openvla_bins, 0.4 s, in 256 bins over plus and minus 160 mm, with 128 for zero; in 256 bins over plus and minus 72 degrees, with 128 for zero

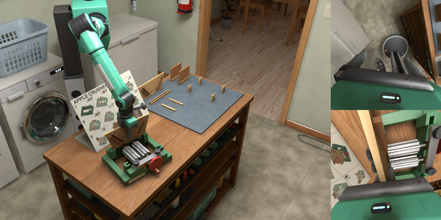R -182 125 1572, 1 81 58, 63 45 -64, 9. L -229 -748 2290, 0 82 58, 22 56 -80, 110. Base. Camera 1138, 0 -82 -58

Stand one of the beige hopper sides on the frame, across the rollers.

126 127 130 128 128 128 0 128 128 128 128 128 128 255 128 128 128
